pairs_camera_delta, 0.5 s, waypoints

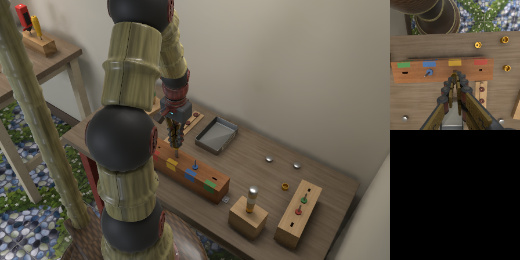R -60 38 1231, -1 71 71, -82 -41 40, 4. Camera 1871, 1 -70 -72

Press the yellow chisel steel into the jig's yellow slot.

position x=-1 y=+36 z=+35 rotation rx=+0.1 ry=+0.0 rz=+0.0 grip=-4
